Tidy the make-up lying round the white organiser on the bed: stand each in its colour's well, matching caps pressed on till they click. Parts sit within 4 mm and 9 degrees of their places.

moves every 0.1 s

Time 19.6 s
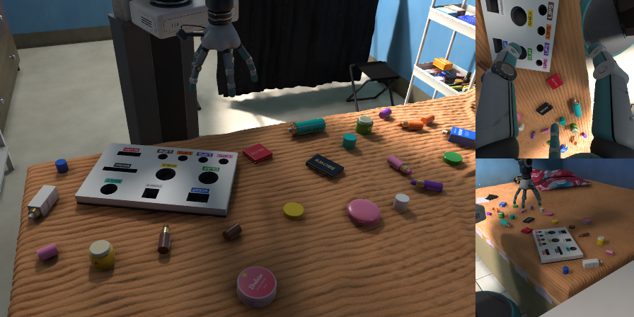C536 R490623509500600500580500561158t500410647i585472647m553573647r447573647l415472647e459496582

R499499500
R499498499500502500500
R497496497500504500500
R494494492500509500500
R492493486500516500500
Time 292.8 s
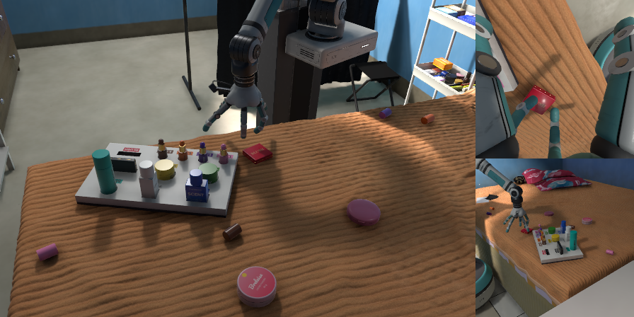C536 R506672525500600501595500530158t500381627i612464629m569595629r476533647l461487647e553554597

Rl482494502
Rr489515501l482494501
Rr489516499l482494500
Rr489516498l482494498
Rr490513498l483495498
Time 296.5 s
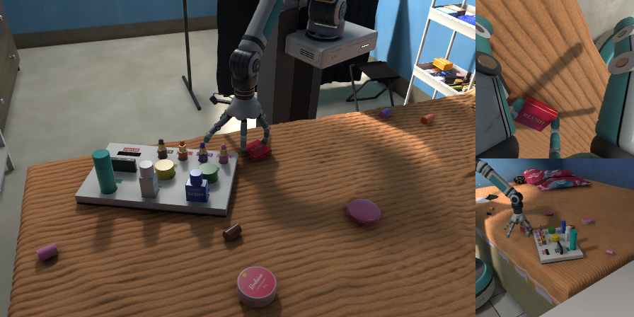C536 R506682525500600500596500530158t500381627i612464629m569595629r464552646l438478647e551558594

R500474501
R500476501
R500482500
R500490500
hold
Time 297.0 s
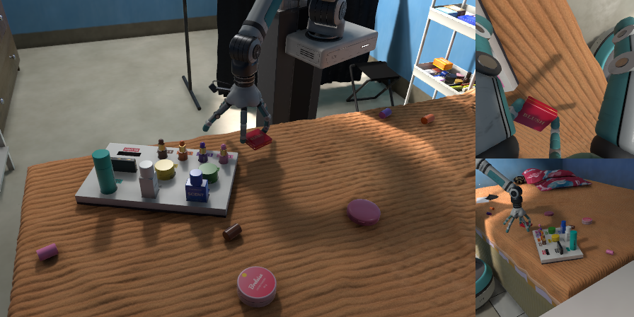C536 R506672525500600500596500530158t500381627i612464629m569595629r464552646l438478647e553554597

R501499501
hold
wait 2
R500493500
R499485498500501499500
R497473495498506498500
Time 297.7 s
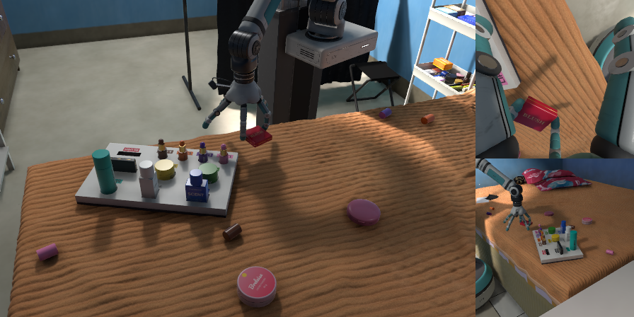C536 R506668524501600500596499528158t500381627i612464629m569595629r464552646l438478647e553553598

R495465491497512497500
R494464488495519494500
R493468486494525492500
R492474485493527490500
R492479484493527489500
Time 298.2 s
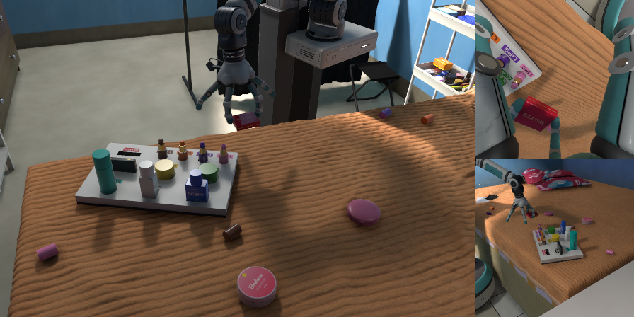C536 R502651516512598487598486487158t500381627i612464629m569595629r464552646l438478647e552551601

R491483485494527488500
R491485485494527488500
R489486485494527488500
R489487485494526487500
R487487486494526486500
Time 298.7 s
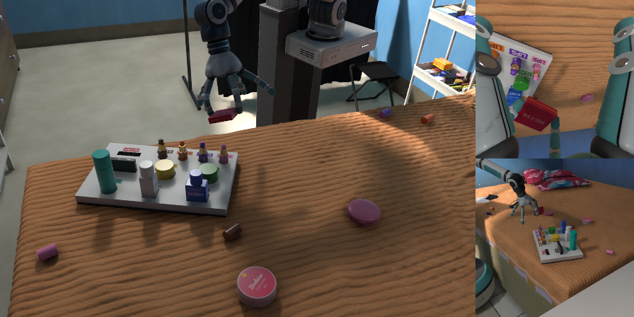C536 R497643507523592467573461444158t500381627i612464629m569595629r464552646l438478647e546554601

R486488486494525485500
R485489486495525484500
R484489486495525484500
R482489487495524484500
R481489488495524483500
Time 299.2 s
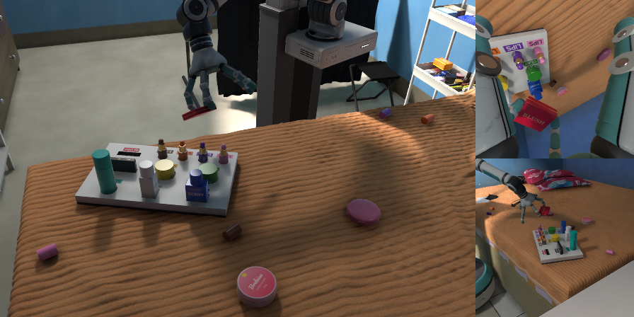C536 R488637498529579447525440424158t500381627i612464629m569595629r464552646l438478647e540559601

R480490489495523482500
R479489490495522481500
R477490492495522481500
R476491492494522480500
R475491493494521480500
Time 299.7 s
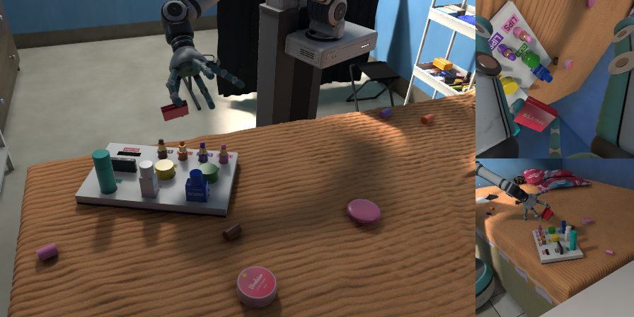C536 R476632493529564429474434429158t500381627i612464629m569595629r464552646l438478647e532565602

R474492495495520479500
R472493497494520478500
R471494498494520478500
R470494499494519478500
R469496501493518478500
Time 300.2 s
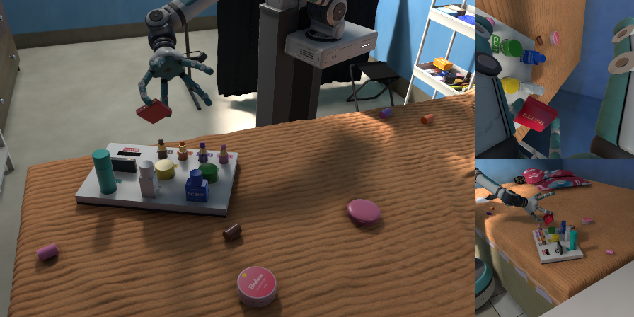C536 R460628490522545414426450455158t500381627i612464629m569595629r464552646l438478647e525572603

R468498503493517477500
R467499505493517477500
R467502507492516476500
R466505509491515476500
R465509510491515476500
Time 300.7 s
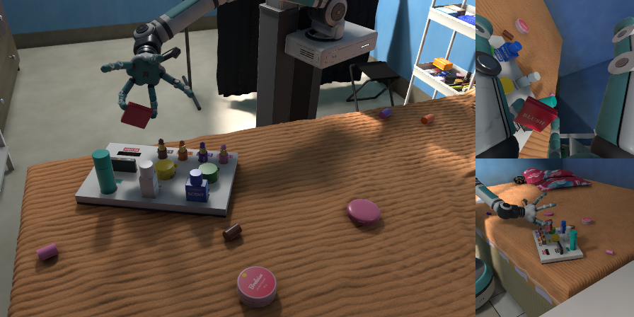C536 R439629494508523403401492490158t500381627i612464629m569595629r464552646l438478647e517583606

R465513512491515477500
R466520515490514477500
R468527517490513478500
R476533514493510483500
R485534511495507489500
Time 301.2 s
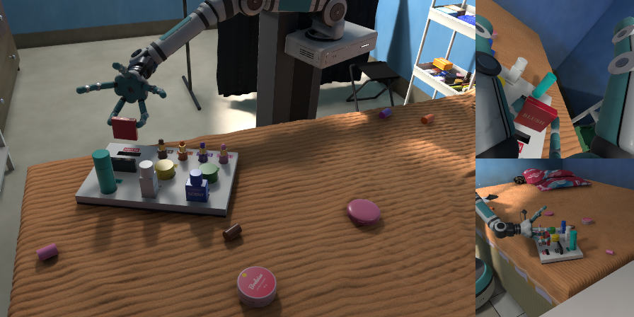C536 R422643501492508401405530510158t500381627i612464629m569595629r464552646l438478647e510597608

R494527506497504495500
R500517503
R502507501
R501501500500500500500
hold
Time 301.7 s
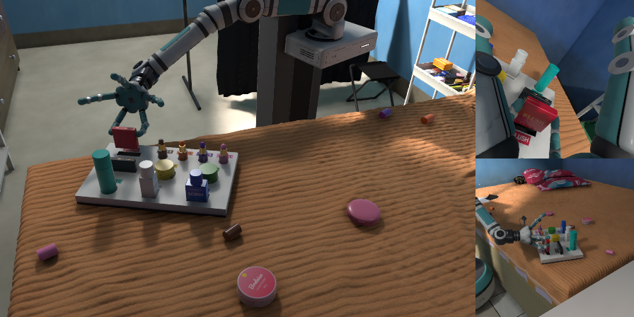C536 R420650503489506401406533512158t500381627i612464629m569595629r464552646l438478647e509603608

hold
hold
hold
R502499500
R503499500
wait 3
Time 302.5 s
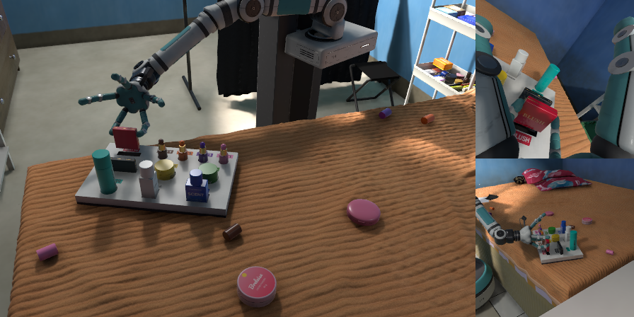C536 R421650502489506401406533512158t500381627i612464629m569595629r464552646l438478647e509603608

R501501498502500501500
R502502496505500502500
R503503493507500503500
R504503492508500504500
R503505494507500503500
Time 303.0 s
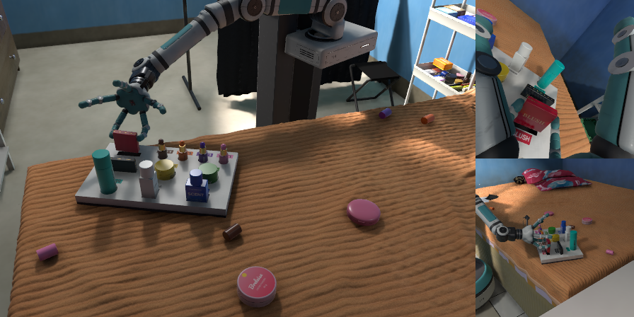C536 R422652499489516402405527515158t500381627i612464629m569595629r464552646l438478647e510601607

R502506497504500502500
R501506499
R501503500
R502501499
R503500499
